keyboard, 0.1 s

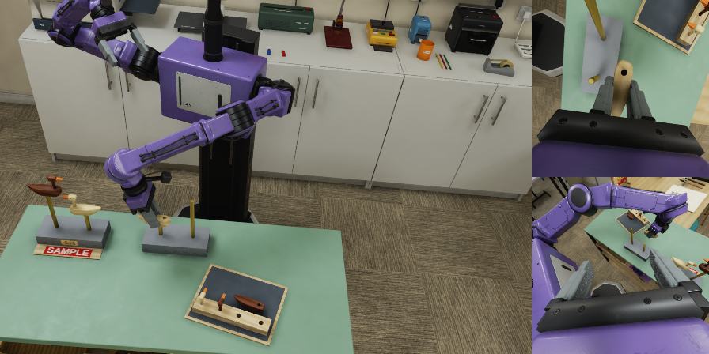R -333 732 1284, 58 59 -56, -70 2 -71, 94. L -225 1068 959, 34 94 -2, -3 -1 -100, 26. Base. Camera 2015, 6 67 74, 100 -9 0

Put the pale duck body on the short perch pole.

L> w1 x26
